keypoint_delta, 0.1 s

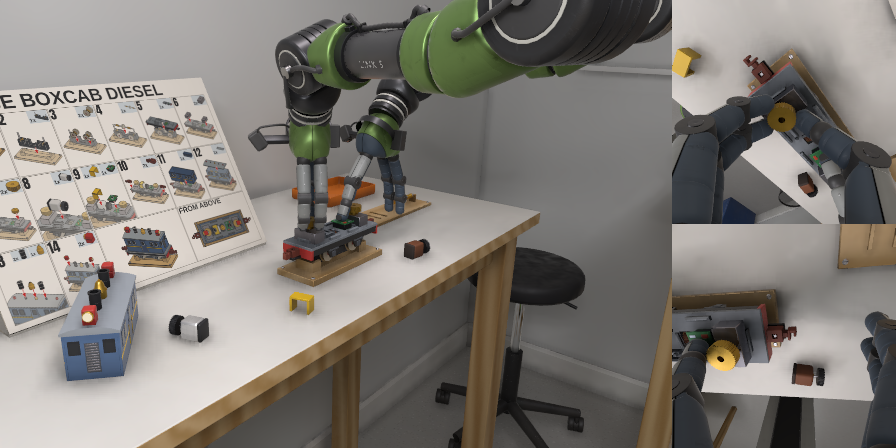R 62 283 944, -10 99 -10, 62 14 77, 126, tips 0 -75 146, 12 74 146, -12 74 146. L -33 263 826, 1 100 -4, -13 4 99, 16, tips 0 17 145, 12 -17 146, -12 -16 146. Base. Camera 351, 1 31 95, 100 -2 0

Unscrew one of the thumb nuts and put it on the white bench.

R500507497511508513501495500t500514504i500500500m500500500 L501500503509500504488499494t500503500i500496500m500496500 B500500500
